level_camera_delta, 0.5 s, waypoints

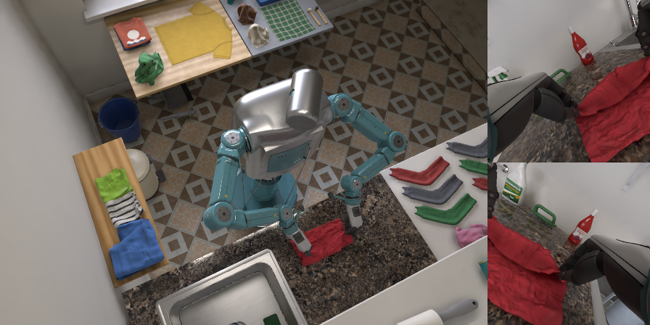R 312 1567 281, 31 92 -22, 42 -34 -84, 0, tips 15 36 125, 21 47 125, 8 48 125. L 498 1567 363, -6 92 -38, -32 34 88, 0, tips 16 -36 125, 21 -49 125, 6 -47 125. Base. Camera 2539, 3 92 40, 100 -3 0

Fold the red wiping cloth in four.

R490500501498501499501t503529487i498484492m497492495 L500500505498500499500t502471487i498518491m499508495 B500500500
